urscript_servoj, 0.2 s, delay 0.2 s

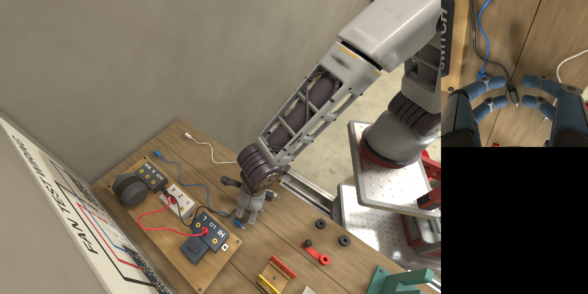R joints -36 34 111 -3 33 135, 715 304 12, 4 -1 -100, -11 -99 1, 23, tips 18 -20 130, 18 19 131, -18 19 130, -18 -19 131. Torso joints 395. Base. Camera 711 554 655, 18 -57 -80, -97 -24 -5
servoj([-0.6336, 0.6020, 1.9393, -0.0548, 0.5788, 2.3636])
rq_move(208)
set_thumb([0.018, -0.020, 0.130])
set_index([0.018, 0.019, 0.131])
set_middle([-0.018, 0.019, 0.130])
set_ring([-0.018, -0.019, 0.131])
set_torso([0.395])
set_base([0.000, 0.000, 0.0000])

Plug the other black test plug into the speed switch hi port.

servoj([-0.6221, 0.6087, 1.9618, -0.0563, 0.5469, 2.3389])
rq_move(207)
set_index([0.018, 0.020, 0.130])
set_middle([-0.018, 0.020, 0.130])
set_ring([-0.018, -0.019, 0.130])
set_base([0.000, 0.000, 0.0003])
